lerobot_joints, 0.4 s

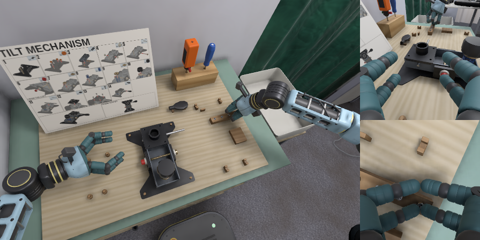R joints 59 56 -71 101 64 -63 110, 552 -229 34, 37 16 -91, 41 -91 0, 0, tips 18 -7 109, 19 9 109, -19 8 109, -19 -8 109. L joints 38 72 -56 87 161 -61 -13, 492 247 125, 24 -94 -22, -97 -25 -1, 59, tips 19 38 131, 19 -38 131, -19 -37 132, -19 38 131. Torso joints 639. Base. Camera 253 182 692, 42 -25 -87, -33 -94 11
{"right_j1.pos": 59.5, "right_j2.pos": 56.3, "right_j3.pos": -71.4, "right_j4.pos": 100.5, "right_j5.pos": 64.1, "right_j6.pos": -63.1, "right_j7.pos": 110.4, "right_grip.pos": 0, "right_thumb_x.pos": 18.5, "right_thumb_y.pos": -7.3, "right_thumb_z.pos": 109.0, "right_index_x.pos": 18.6, "right_index_y.pos": 8.6, "right_index_z.pos": 109.2, "right_middle_x.pos": -18.6, "right_middle_y.pos": 8.2, "right_middle_z.pos": 108.8, "right_ring_x.pos": -18.6, "right_ring_y.pos": -8.1, "right_ring_z.pos": 108.8, "left_j1.pos": 38.1, "left_j2.pos": 71.8, "left_j3.pos": -56.5, "left_j4.pos": 86.6, "left_j5.pos": 160.8, "left_j6.pos": -61.0, "left_j7.pos": -13.4, "left_grip.pos": 53, "left_thumb_x.pos": 18.8, "left_thumb_y.pos": 37.5, "left_thumb_z.pos": 131.2, "left_index_x.pos": 18.6, "left_index_y.pos": -38.0, "left_index_z.pos": 131.3, "left_middle_x.pos": -18.6, "left_middle_y.pos": -37.4, "left_middle_z.pos": 131.6, "left_ring_x.pos": -18.6, "left_ring_y.pos": 38.1, "left_ring_z.pos": 130.8, "t1.pos": 639.3, "forward.pos": 0.0, "left.pos": 0.0, "turn_left.pos": 0.0}

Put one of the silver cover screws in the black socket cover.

{"right_j1.pos": 59.9, "right_j2.pos": 56.6, "right_j3.pos": -71.0, "right_j4.pos": 101.2, "right_j5.pos": 64.5, "right_j6.pos": -63.8, "right_j7.pos": 110.5, "right_grip.pos": 0, "right_thumb_x.pos": 18.5, "right_thumb_y.pos": -6.6, "right_thumb_z.pos": 108.1, "right_index_x.pos": 18.6, "right_index_y.pos": 6.6, "right_index_z.pos": 108.0, "right_middle_x.pos": -18.6, "right_middle_y.pos": 6.6, "right_middle_z.pos": 107.8, "right_ring_x.pos": -18.6, "right_ring_y.pos": -6.5, "right_ring_z.pos": 107.7, "left_j1.pos": 38.1, "left_j2.pos": 71.8, "left_j3.pos": -56.5, "left_j4.pos": 86.6, "left_j5.pos": 160.8, "left_j6.pos": -61.0, "left_j7.pos": -13.4, "left_grip.pos": 53, "left_thumb_x.pos": 18.8, "left_thumb_y.pos": 37.7, "left_thumb_z.pos": 131.2, "left_index_x.pos": 18.6, "left_index_y.pos": -38.5, "left_index_z.pos": 131.2, "left_middle_x.pos": -18.6, "left_middle_y.pos": -37.7, "left_middle_z.pos": 131.6, "left_ring_x.pos": -18.6, "left_ring_y.pos": 38.3, "left_ring_z.pos": 131.6, "t1.pos": 639.2, "forward.pos": -0.1, "left.pos": -0.1, "turn_left.pos": 0.0}
